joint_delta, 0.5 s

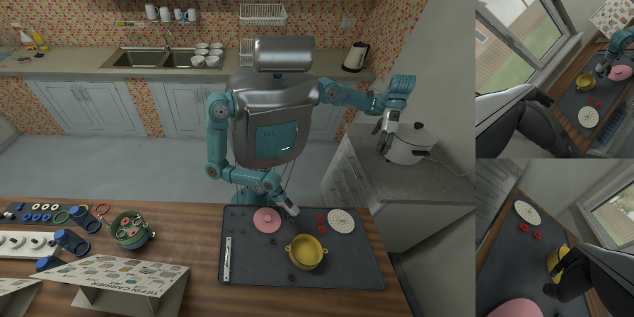R joints 14 12 -44 110 3 -69 7, 403 -18 75, 14 -6 -99, 78 63 7, 7, tips 15 31 124, 15 63 126, 6 43 74. L joints 15 67 32 136 94 -100 13, 319 340 401, 0 0 -100, -88 48 0, 96, tips 15 12 123, 21 -106 124, 4 -106 125. Torso joints 390. Base. Camera 779 -350 991, -65 17 -74, 25 97 0

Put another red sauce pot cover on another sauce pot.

R688372377219587592461500t500501500i500500500m500500500 L501500500499501500500500
